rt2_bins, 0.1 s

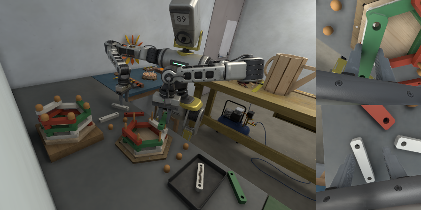R 297 -257 72, 0 1 -100, 98 19 1, 50. L 429 106 160, 0 0 -100, 28 -96 0, 24. Base. Camera 956 367 553, -76 -43 -48, -53 84 9

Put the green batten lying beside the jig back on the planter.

0 126 119 127 127 127 131 140 127 128 128 128 128 128 252 128 128 128
